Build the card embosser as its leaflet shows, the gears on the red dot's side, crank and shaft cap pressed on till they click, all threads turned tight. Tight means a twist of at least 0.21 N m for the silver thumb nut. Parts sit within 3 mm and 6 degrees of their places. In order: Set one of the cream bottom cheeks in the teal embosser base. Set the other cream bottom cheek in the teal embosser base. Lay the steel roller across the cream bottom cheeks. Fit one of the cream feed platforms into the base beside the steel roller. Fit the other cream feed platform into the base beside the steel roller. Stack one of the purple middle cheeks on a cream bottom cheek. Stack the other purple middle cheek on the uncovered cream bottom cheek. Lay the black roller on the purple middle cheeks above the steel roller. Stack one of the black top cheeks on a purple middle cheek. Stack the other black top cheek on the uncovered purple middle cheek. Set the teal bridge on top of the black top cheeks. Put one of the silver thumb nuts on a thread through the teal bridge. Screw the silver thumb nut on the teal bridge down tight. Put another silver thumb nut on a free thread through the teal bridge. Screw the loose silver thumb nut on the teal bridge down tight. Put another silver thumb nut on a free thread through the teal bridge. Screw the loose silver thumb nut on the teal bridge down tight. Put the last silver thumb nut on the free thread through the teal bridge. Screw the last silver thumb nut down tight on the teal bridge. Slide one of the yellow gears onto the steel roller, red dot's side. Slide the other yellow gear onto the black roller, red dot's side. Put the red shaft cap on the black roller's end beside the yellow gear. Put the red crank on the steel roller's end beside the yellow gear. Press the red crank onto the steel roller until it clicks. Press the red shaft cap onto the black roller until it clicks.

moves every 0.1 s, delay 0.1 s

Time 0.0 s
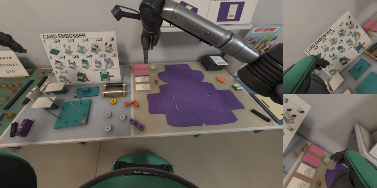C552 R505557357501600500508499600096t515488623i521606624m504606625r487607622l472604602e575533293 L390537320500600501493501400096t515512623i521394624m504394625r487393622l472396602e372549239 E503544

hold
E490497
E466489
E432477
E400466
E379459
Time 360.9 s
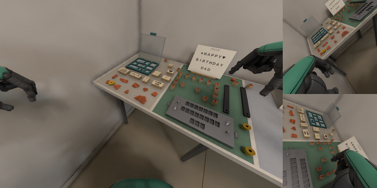C546 R578542307499600499483501598056t516500625i515597626m506544574r490541566l479539559e626526217 L410549294500600499434500425033t516477624i523429626m506430625r490460566l479461560e370542210 E500532

R453509522498502502500t500512500i500490500
R451509523499502502500t500511500i500490500
R451509523499502502500t500505500i500491500
R451509523499502502500t500503500i500497500e482498551
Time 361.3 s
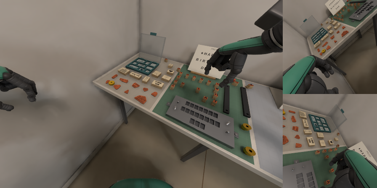C546 R559545317497600497485503599035t515513625i515583626m506544574r490541566l479539559e624526237 L410549294500600499434499425033t516477624i523429626m506430625r490460566l479461560e371542209 E500532

R452510523499502502500t500499500
R452510523499502503500t500507499i500493499m500500499r500500499
R452511523499502503500t499500500i500498500m500500501r500499500
R453511523500502503500t500507499i500493499m500500499r500500499
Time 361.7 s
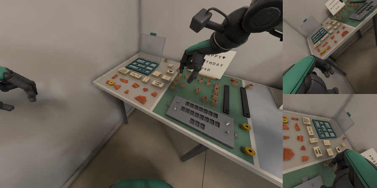C546 R539550327494600494488505599029t515516624i515577625m506544574r490541566l479539559e615526258 L410549294500600499434499425033t516477624i523429626m506430625r490460566l479461560e371542209 E500532

R453512523500502502500t500498500i500502500m500500501r500499500
R453513522500502503500
R452513522500501503500
R453513523500501503500
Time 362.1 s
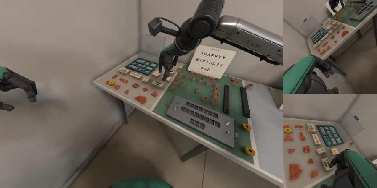C546 R519555336491599494490506599030t515516624i515578625m506544574r490540566l479539559e601527275 L410549294500600499434499425033t516477624i523429626m506430625r490460566l479461560e371542209 E500532

R453514523500501503500r500501500
R454515523501502504500
R454516522501502504500
R454517522501501504500
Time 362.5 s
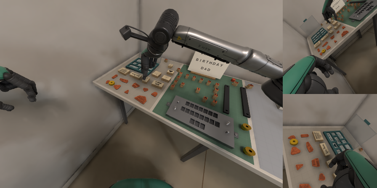C546 R499561346486599494492505600031t515515624i515578625m506544575r490540566l479539559e585529286 L410549294500600499434499425033t516477624i523429626m506430625r490460566l479461560e371542209 E500532

R454517522502501504500
R455518521502501504500
R455519521502501504500
R455520521503501504500
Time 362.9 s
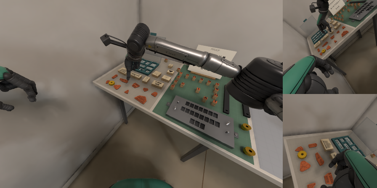C546 R482567354482598495493504600031t515515624i515578625m506544575r490540566l479539559e568532292 L410549294500600499434499425033t516477624i523429626m506430625r490460566l479461560e371542209 E500532

R455521520503501504500
R456521519503501504500
R461520517503501504500
R469517514502501504500e465500496
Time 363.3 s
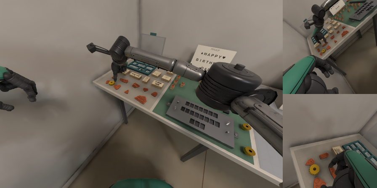C546 R461577364477597498494501600031t515515624i515578625m506544575r490540566l479539559e548535293 L410549294500600499434499425033t516477624i523429626m506430625r490460566l479461560e371542209 E500532

R481510510e477496496
R493503505502501501500
hold
hold
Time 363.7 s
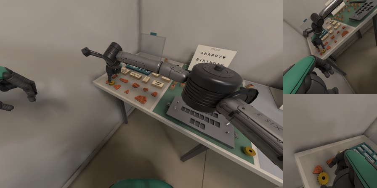C546 R454581367474597500495498600031t515515624i515578625m506544575r490540566l479539559e537535292 L410549294500600499434500425033t516477624i523429626m506430625r490460566l479461560e371542209 E500532

hold
hold
R500509503
R500517504
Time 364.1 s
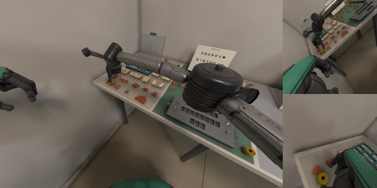C546 R454581367474597501495498600031t515515624i515578625m506544575r490540566l479539559e538535292 L410549294500600499434499425033t516477624i523429626m506430625r490460566l479461560e371542209 E500532

R499522503
R498520501
R498516500
R499511499
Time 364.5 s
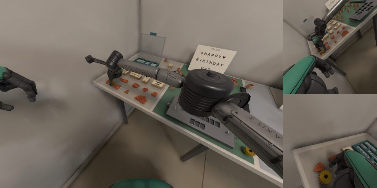C546 R454589368474597500495498600031t515515624i515578625m506544575r490540566l479539559e536538291 L410549294500600499434499425033t516477624i523429626m506430625r490460566l479461560e371542209 E500532

R500506499
hold
hold
R499505500500501500500t499499501
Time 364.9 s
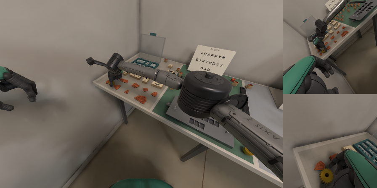C545 R454590368474597500495498600030t516516624i515578625m506544575r490540566l479539559e535539291 L410549295500600499434500425033t516477624i523429626m506430625r490460566l479461560e370542210 E500532

hold
R499505500500500500500
hold
hold
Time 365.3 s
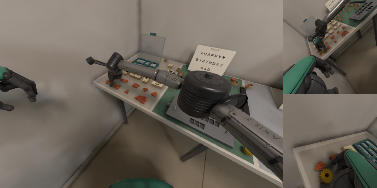C546 R454590368474597500495499600030t515516624i515578625m506544575r490540566l479539559e535539291 L410549294500600499434500425033t516477624i523429626m506430625r490460566l479461560e370542210 E500532

R499503500t500502500i500497500
R499502500t500504500i500495500
R499501500t500504500
Rt501505500i500495500
Rt501505500i500496500
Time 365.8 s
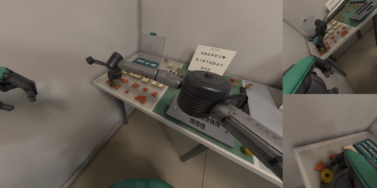C546 R453590368474597499495499600027t514517624i515575625m506544575r490540566l479539559e535539291 L410549294500600499434500425033t516477624i523429626m506430625r490460566l479461560e370542210 E500532

Rt501505500i500496500
Rt500506500i499496500
Ri499496500
Rt501507500i500495500
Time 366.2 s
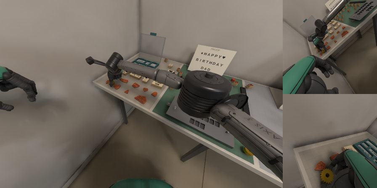C546 R453590368474597500495499600024t515518625i516571625m506544575r490540566l479539559e535539291 L410549294500600499434500425033t516477624i523429626m506430625r490460566l479461560e371542210 E500532

Ri500495500
Rt500508499i500495500
Rt501507499i501496499m500500499
Rt501514497i502490497m500500497r500500498l500500498
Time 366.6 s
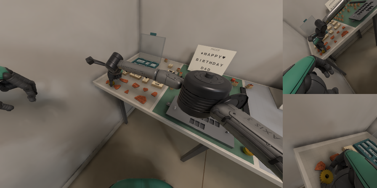C546 R453590368474597500495499600020t515520625i515567626m506543575r490540566l479539559e535539291 L410549294500600499434500425033t516477624i523429626m506430625r490460566l479461560e371542210 E500532

Rt501520495i502484495r500500497
R500501501t501521495i502484495m500500497l501500497
Rt501521495i502483495m500500497r500500497
Rm500500497r500500497l501501498
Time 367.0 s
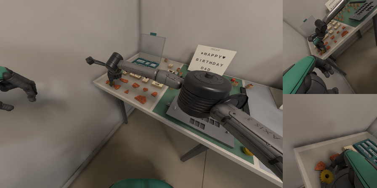C546 R453590368474597500495499600018t515521625i515565625m506544572r490540563l479539557e535539291 L410549294500600499434500425033t516477624i523429626m506430625r490460566l479461560e371542210 E500532

Rm500500497l500500498
Rm500500497r500500497l500500498
hold
Rm500500497r500501497l500501498
R501498500
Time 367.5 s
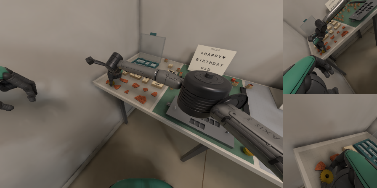C546 R453590368474597500495499600018t515521625i515565625m506544567r490540560l479539554e535539291 L410549294500600499434500425033t516477624i523429626m506430625r490460566l479461560e371542210 E500532

R501487500m500500497r500501498l500501498 L501498499500501500500
R501473500499502500500t501517496i503485495m500501498r499501498 L503496498501501499500
R504467499495505501500t501511498i502490497m500501498l500501499 L504495496501502499500
R508470497491509502500t500510498i501492498r499501499 L504494495501502499500
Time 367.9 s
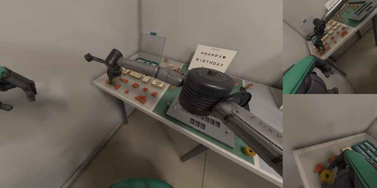C546 R454585368474597500496499600018t515522625i515566625m506544564r490541557l479541552e536537291 L411548294501600500433500425033t516477624i523429626m506430625r490460566l479461560e371542209 E500532

R515477496488511503500r500501500 L505494495501503499500
R520481494487512504500e512485504 L505493496501503499500
R525485493486513504500i501490497e518486504 L506492495502504498500
R528485491486513503500t501512498i502488497e521486503 L507491494502504498500
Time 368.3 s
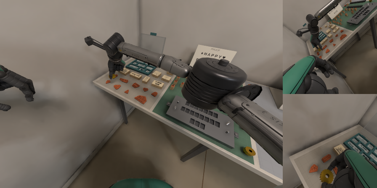C546 R459575366469594490511514598019t515522624i515567625m506545563r490542557l478541551e538531292 L412546292502600501431502428033t516477624i523429626m506430625r490460566l479461560e371543209 E500532

R531487489486513503500t501514497i502486496r500501499e525487503 L507491493502504498500
R533487489486513503500t501516497i503485496 L507490493502504498500
R535488489486513503500t501517496i503483495 L508490493502504498500
R535487488486512503500t501519495i503482494 L508490493501504498500
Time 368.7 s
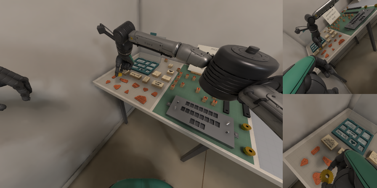C546 R469570362462590480526531591018t515522624i515566625m506545563r490543556l478541551e548526293 L415543290505600504427506432033t516477624i523429626m506430625r490460566l479461560e371543209 E500532

R534487488486512503500 L507490493501504498500
R534486489486513504500 L507490493502504498500
R533486489486513504500i502482495 L506491494502504498500
R532485489486512503500 L506492494502504498500
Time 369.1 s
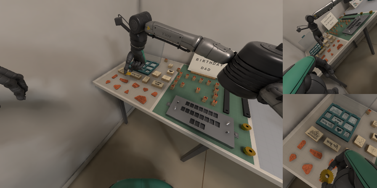C546 R484563356451582471541552575018t515522624i515566625m506545563r490543556l478541551e560524293 L419538287508599506423510437033t516477624i523429626m506430625r490460566l479461560e371543209 E500532

R531485489486512503500 L506493495501503499500
R531485490486513503500 L505493496501503499500e499497498
R531486490486513504500 L504494496e499496497
R531486489486512504500 L504495496501502499500
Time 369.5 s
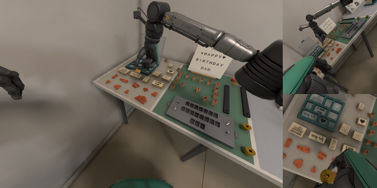C546 R497557351441573466550567555018t515523624i515566626m506545563r490543556l478541551e569524291 L421535285510599508420513441033t516477624i523429626m506430625r490460566l479461560e371543209 E500532

R529488490487511503500 L504496497501502499500
R525489491489510502500 L503495498
R515494494493506501500 L501497498500501499500
Rt501512498i503486496 L500499499
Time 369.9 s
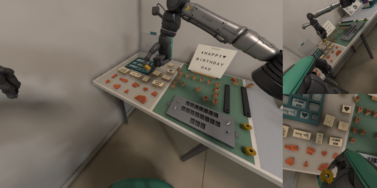C546 R508551346431563465554577534018t515523624i515566626m506545563r490543556l478541551e577523289 L422533283512599509419515443033t516477624i523429626m506430625r490460566l479461560e371542209 E500532

Rt500508499i501490498
hold
Ri501491498
Rm500500501
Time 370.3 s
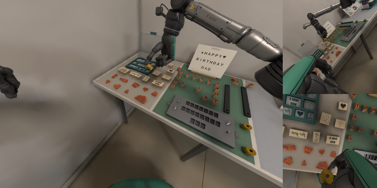C546 R509551346430562464554578531019t514521625i515566626m506545563r490543556l478541551e578523288 L422533283512599509419515443033t516477624i523429626m506430625r490460566l479461560e371542209 E500532

B501499498
B502496490
B504491479
B507485468
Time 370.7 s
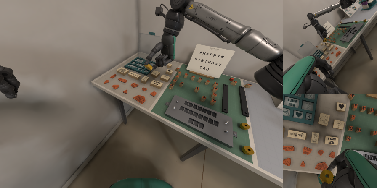C546 R509551346431563464554578531019t514521625i515566626m506545563r490543556l478541551e578523289 L422533283513599509419515443033t516477624i523429626m506430625r490460566l479461560e371542209 E500532

B509480458
B511475448
B512471439
R501499500500500501500 B514468432
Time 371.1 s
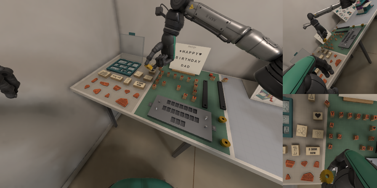C546 R509551346431563464554578531019t514521625i515566626m506545563r490543556l478541551e575523290 L422533283513599509419515443033t516477624i523429626m506430625r490460566l479461560e369542205 E500532

B514466426
B515463421
B515462418
B516461416
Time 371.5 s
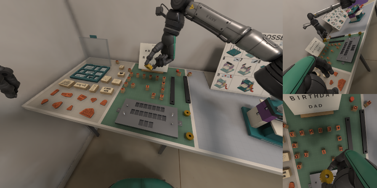C546 R509551346430562464554578531019t514521625i515566626m506545563r490543556l478541551e578524288 L422533283513599508419515443033t516477624i523429626m506430625r490460566l479461560e371542209 E500532

B516461417
B516462419
B515464422
B514466427
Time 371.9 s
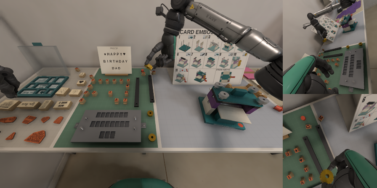C546 R509551346430562464554579531019t514521625i515566626m506545563r490543556l478541551e573523290 L422533283512599508419515443033t516477624i523429626m506430625r490460566l479461560e368541204 E500532

B513469434
B511473442
B510477450
B508482460
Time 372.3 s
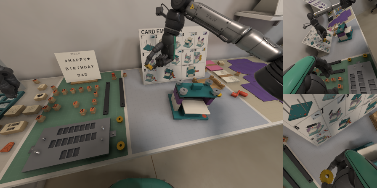C546 R509551346430562464554579531019t514521625i515566626m506545563r490543556l478541551e575523289 L422533283512599508419515443033t516477624i523429626m506430625r490460566l479461560e369541206 E500532

B506487470
B504492482
B502496492
hold
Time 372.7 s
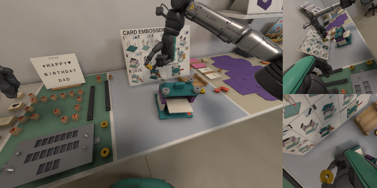C546 R509551346430562464554579531019t514521625i515566626m506545563r490543556l478541551e577524288 L422532283512599508419515443033t516477624i523429626m506430625r490460566l479461560e370541208 E500532

hold
hold
hold
R503500500499501500500
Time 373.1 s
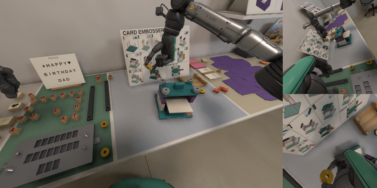C546 R509551346430562464554578531019t514521625i515566626m506545563r490543556l478541551e578524289 L422533283512599509419515443033t516477624i523429626m506430625r490460566l479461560e371542209 E500532

R514499501495504501500
R526498503491509502500
R536499504487512503500
R540501503486513503500t501510498r500500501
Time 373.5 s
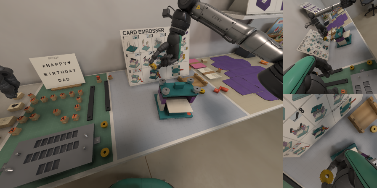C546 R516550347426557465554582519019t514521625i515566626m506545563r490543556l478541551e580524288 L422533283512599509419515443033t516477624i523429626m506430625r490460566l479461560e371542209 E500532

R542504502486513503500
R542506501486513503500e515499493
R542508500486513504500e516499492
R542508498486513504500
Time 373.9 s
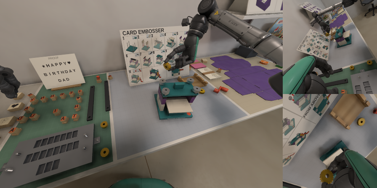C546 R531551347418548469552585495019t515522625i515567626m506545563r490543557l478541551e585525285 L422533283512599509419515443033t516477624i523429626m506430625r490460566l479461560e371542209 E500532

R541513496486513503500
R540514494486513503500
R538515492486513503500
R536517489486513503500
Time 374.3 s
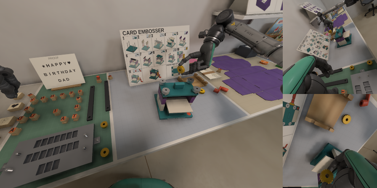C546 R550556346409536479542584466019t515522625i515567626m506545563r490543557l478541551e592528282 L422533283512599508419515443033t516477624i523429626m506430625r490460566l479461560e371542209 E500532

R533519486487513503500
R531521483487513504500
R527522479486514504500
R522523475486514504500
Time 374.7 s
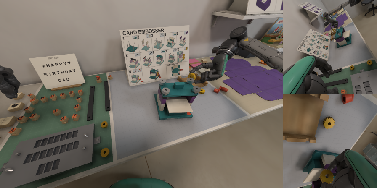C546 R563564340405528490529577443019t515522625i515567626m506545563r490543557l478541551e600534275 L422533283512599509419515443033t516477624i523429626m506430625r490460566l479461560e371542209 E500532

R516525471487513504500
R510526468487513504500t501511498i501488496r500500499
R505524469489511503500t502512498i502486496
R501519474491509503500t501514497i502485495m500500499
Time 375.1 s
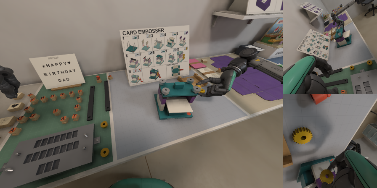C546 R568575328403522505511566425019t515522625i515566625m506545563r490543557l478541551e611540263 L422533283512599508419515443033t516477624i523429626m506430625r490460566l479461560e371542209 E500532

R500511484t501516496i503484495
Rt500511498i502489497
R500500500500500500500t500509499i501491498
Rm500500501
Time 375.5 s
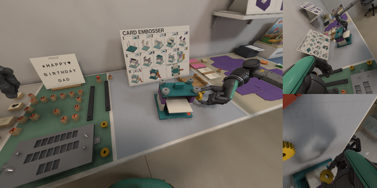C546 R569579323403520510505562421018t515522625i515566625m506545563r490543556l478541551e616541255 L422533283512599509419515443033t516477624i523429626m506430625r490460566l479461560e371542209 E500532

R499499500t500510498
R498499499
R496500499
R495500498
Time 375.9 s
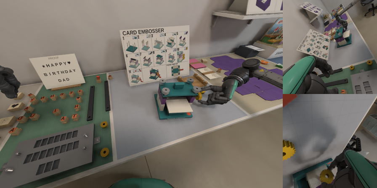C546 R568579323403520510505561421019t515521625i515566625m506545563r490543556l478541551e616541255 L422533283512599509419515443033t516477624i523429626m506430625r490460566l479461560e371542209 E500532

R494500498
R495499498
R495499499
R496500499
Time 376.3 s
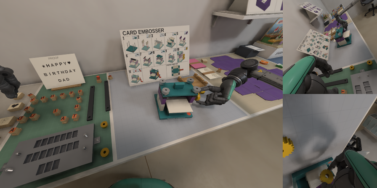C546 R566579322403520510505561421019t515521625i515566625m506545563r490543556l478541551e616541254 L422533283512599509419515443033t516477624i523429626m506430625r490460566l479461560e371542209 E500532

R496500499
R496500499500500499500
R496499499
R496499500
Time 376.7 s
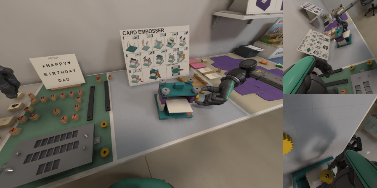C546 R564579322403521510505561421019t515521625i515566625m506545563r490543556l478541551e616541254 L422533283512599509419515443033t516477624i523429626m506430625r490460566l479461560e371542209 E500532

R495499500
R494500499
R494500499
R495500499
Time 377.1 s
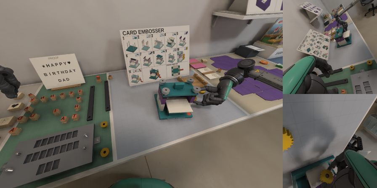C546 R562579322403521510505561421019t515521625i515566625m506545563r490543556l478541551e616541254 L422533283512599509419515443033t516477624i523429626m506430625r490460566l479461560e371542209 E500532

R495499499t499509499
R495499499
R495500499
R494500500
